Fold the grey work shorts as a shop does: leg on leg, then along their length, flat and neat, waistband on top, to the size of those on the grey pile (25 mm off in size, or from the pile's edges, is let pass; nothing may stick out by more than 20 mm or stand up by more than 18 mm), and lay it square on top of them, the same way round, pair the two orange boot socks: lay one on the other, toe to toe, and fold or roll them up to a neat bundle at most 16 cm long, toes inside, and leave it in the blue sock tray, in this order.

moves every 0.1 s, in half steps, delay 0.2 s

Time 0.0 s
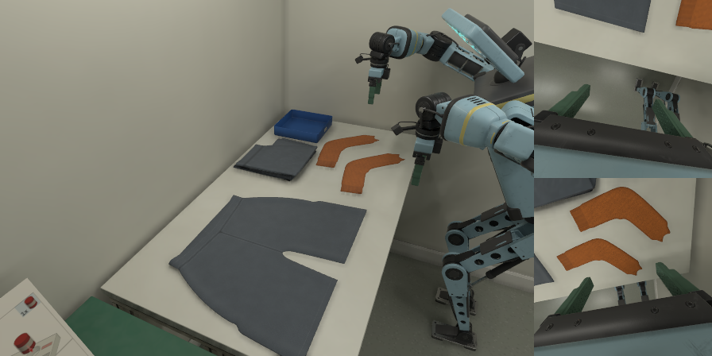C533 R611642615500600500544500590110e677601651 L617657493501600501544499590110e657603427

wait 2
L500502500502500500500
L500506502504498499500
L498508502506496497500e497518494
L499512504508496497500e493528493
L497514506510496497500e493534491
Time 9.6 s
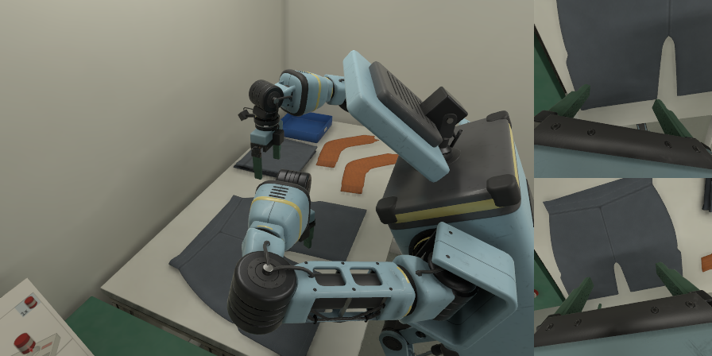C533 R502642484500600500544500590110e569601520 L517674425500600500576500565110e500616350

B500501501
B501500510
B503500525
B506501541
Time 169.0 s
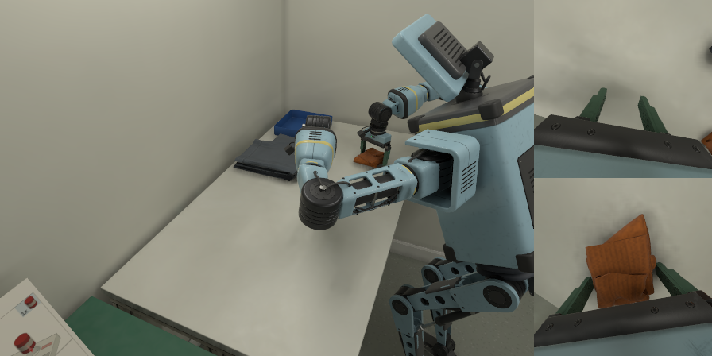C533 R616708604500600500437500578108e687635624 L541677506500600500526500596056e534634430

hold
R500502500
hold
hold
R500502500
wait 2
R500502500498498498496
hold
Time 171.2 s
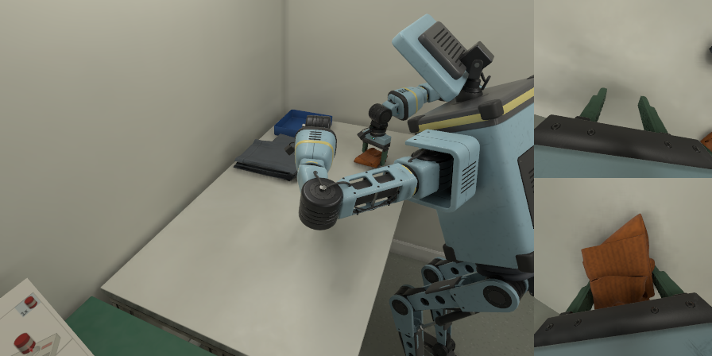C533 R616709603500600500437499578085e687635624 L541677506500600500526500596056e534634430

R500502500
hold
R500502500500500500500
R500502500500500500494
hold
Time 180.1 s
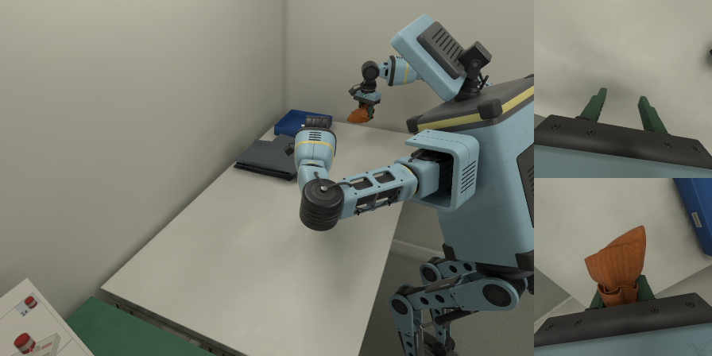C533 R610677644500600500435500576034e684623627 L540677505500600500524500597056e535634428

B509496516
B509496517
B509496517
B509496516
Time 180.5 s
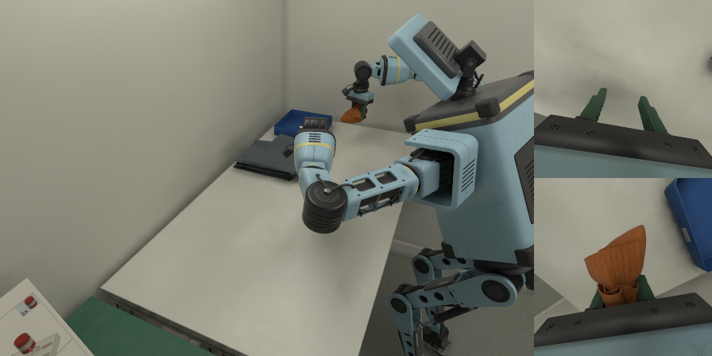C533 R601677644500600500432500573034e676623631 L538677503500600500519500598056e537634426

B509496516
B508497515
B507497513
B506498511
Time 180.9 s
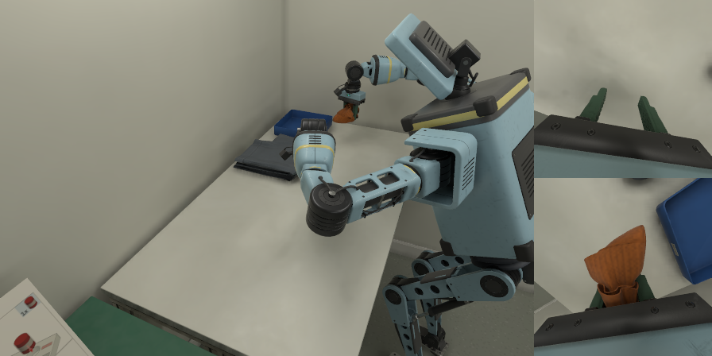C533 R593677645500600500428500570034e668623635 L536677500500600500515500599056e539634423

B505498509
B504498507
B503499505
B502499503
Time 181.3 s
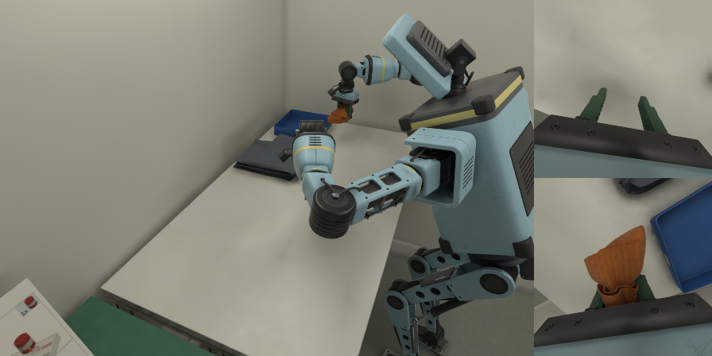C533 R587677645500600500426500567034e663623637 L535677499500600500511500599056e540634422

B506498510
B514494526
B524491544
B532488557
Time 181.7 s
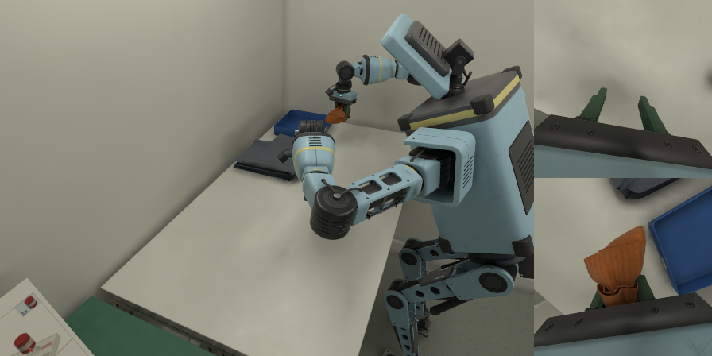C533 R582677644500600500424500565034e657623640 L535677497500600500509500600056e542634420

B536487562
B534487559
B529489551
B520493537
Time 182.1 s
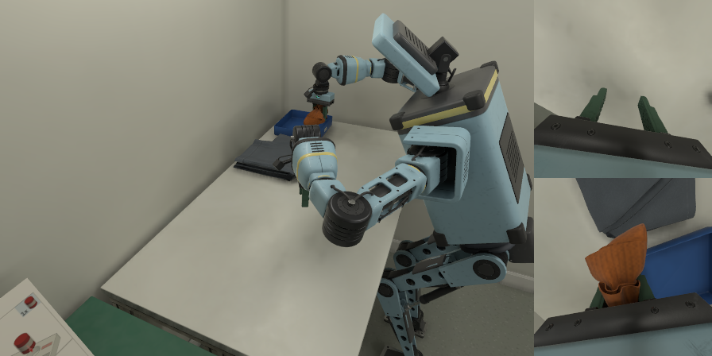C533 R552677642500600500414500552034e624623649 L530677488500600500492500600056e550634413

B510497519
hold
hold
hold
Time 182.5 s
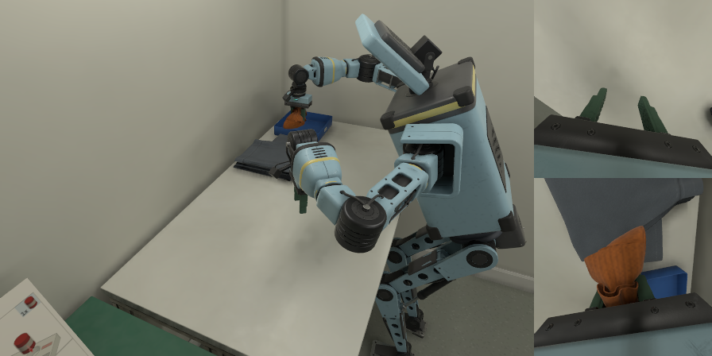C533 R535677637501600500410501543034e611623651 L527677482500600500483500598056e554634410

hold
hold
hold
hold
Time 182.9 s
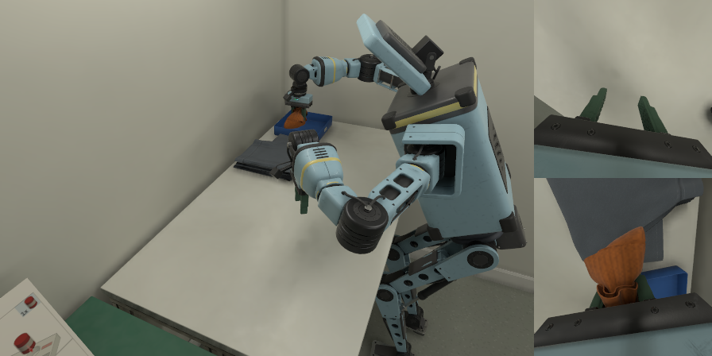C533 R536677637500600500410500544034e612623651 L528677482500600500483500599056e554634410

R503500510
R507500523
R512500543
R516500556
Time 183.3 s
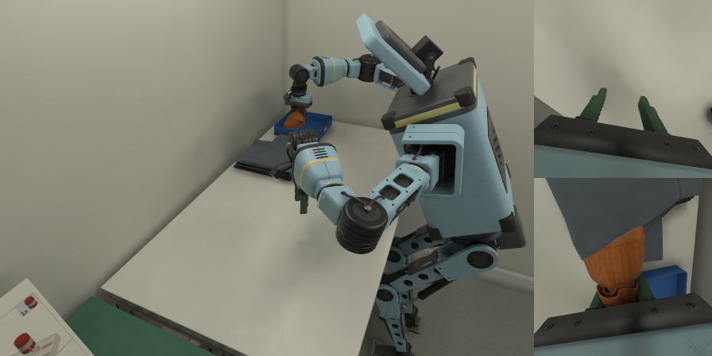C533 R537677639500600500410500544034e612623652 L528677482500600500483500599056e554634410

R516502562
R516502562
R516500560500498500500
R516500560e515496510
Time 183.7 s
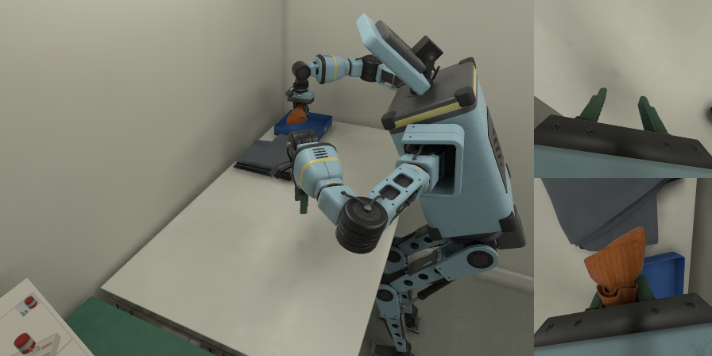C533 R540677652500600500410500544034e617624655 L528677482500600500483500599056e554634410

R516502558
R514502557
R513504553
R513504551
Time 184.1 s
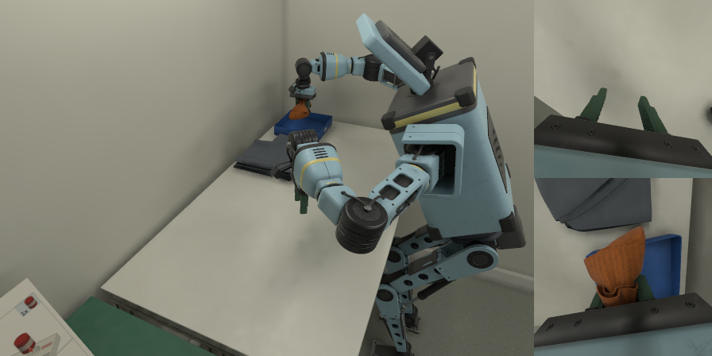C533 R543678665500600500410500543034e620624657 L528677482500600500483500599056e554634410

R513504549
R512506547
R512516547500498500500
R512526547
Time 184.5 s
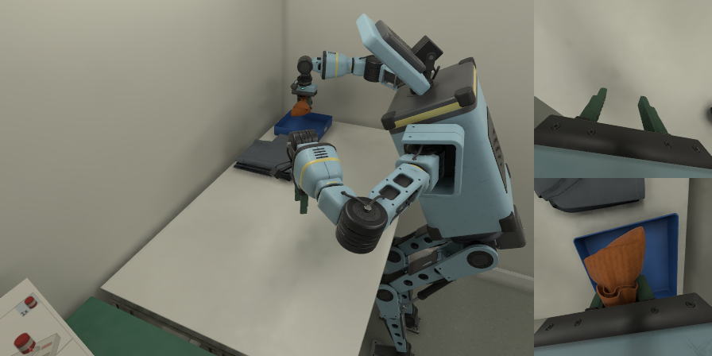C533 R546679676500600500410500543034e621626658 L528677482500600500483500599056e554634410

R510540541
R507552533e498522498
R505558520e498520498
R501556506
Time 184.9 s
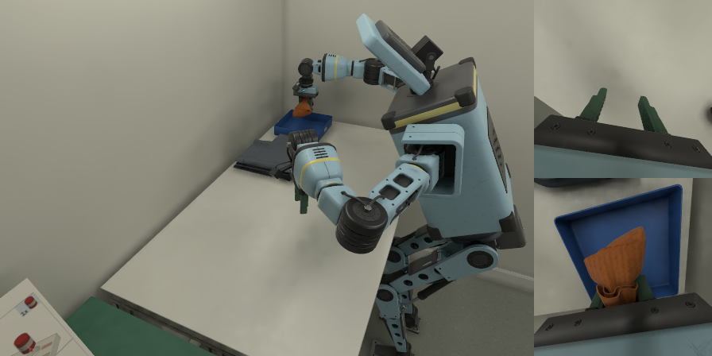C533 R548687685500600499409501542034e620630658 L528677482500600500483500599056e554634410

R500554500
R502556500
R500542502
R498526500
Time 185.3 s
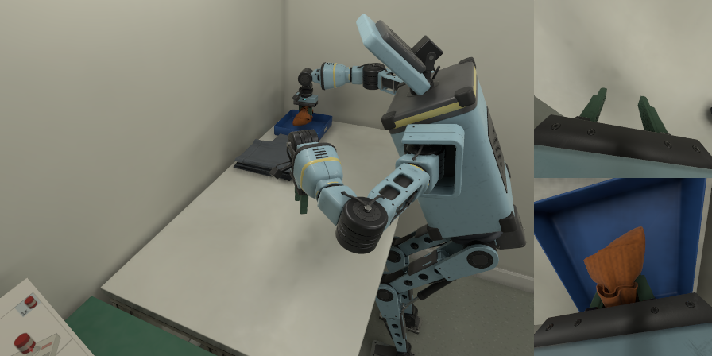C533 R549699686501600500409501542034e620635658 L528677482500600500483500599056e554634410

hold
hold
R500500500
hold
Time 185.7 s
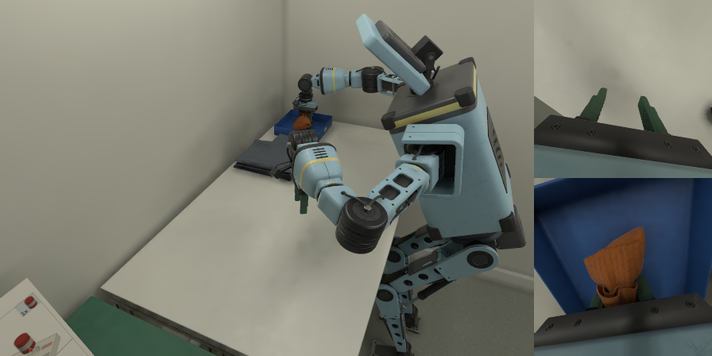C533 R548703686500600500409500542034e619637657 L528677482500600500483500599056e554634410

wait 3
R500502500
R500504500
R500508500
R500510500
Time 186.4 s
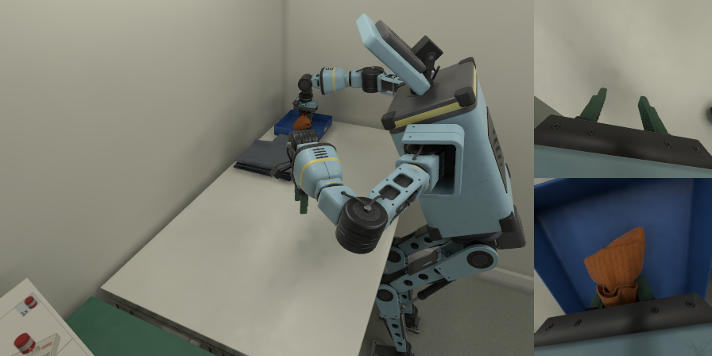C533 R549703686500600500409500542034e619638657 L528677482500600500483500599056e554634410

R500512498500500502500
R500512498
R502512500
R500510502
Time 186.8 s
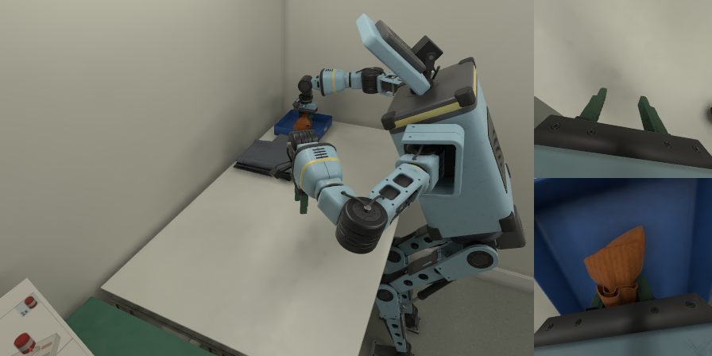C533 R548705685499600500409500542034e620639657 L528677482500600500483500599056e554634410

R500506502
hold
R500502500
hold
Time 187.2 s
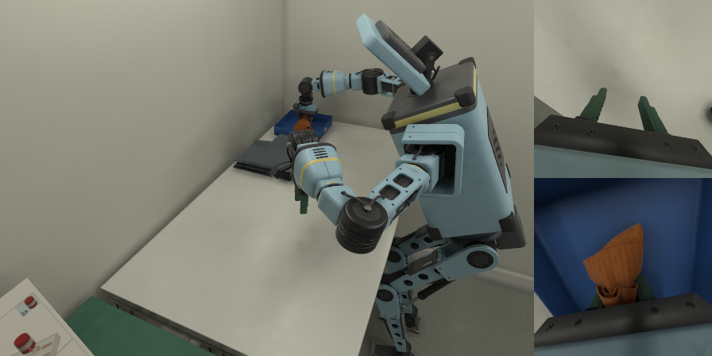C533 R549707686499600500409499542034e619639657 L528677482500600500483500599056e554634410

R500502500500500500509
hold
R500500500500500500510
R500500500
R500500500500500500509
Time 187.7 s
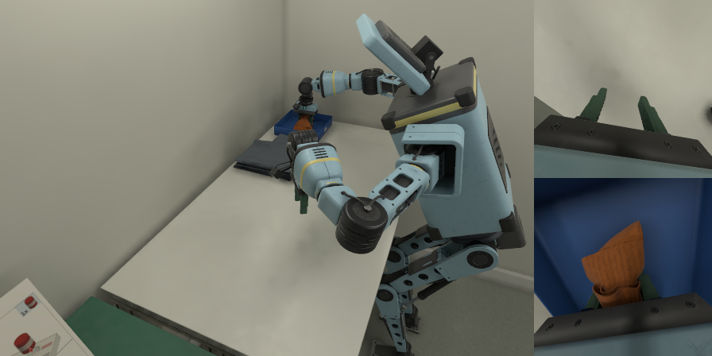C533 R549707686499600500409500542050e619639657 L528677482500600500483500599056e554634410

hold
R500500500500500500509
hold
R500500500500500498509
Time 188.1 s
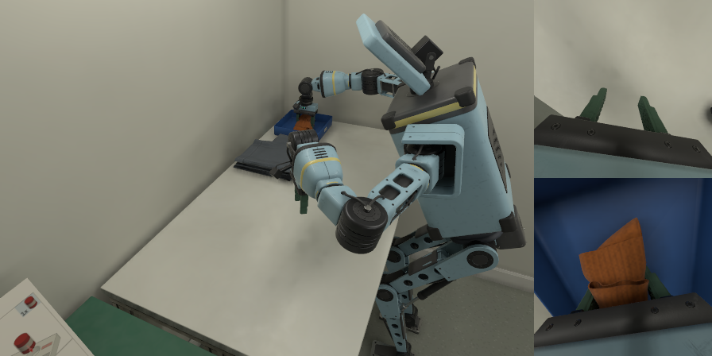C533 R549707686499600500409500542069e619639657 L528677482500600500483500599056e554634410

hold
R500500498500500500510
hold
R500498500500502500509
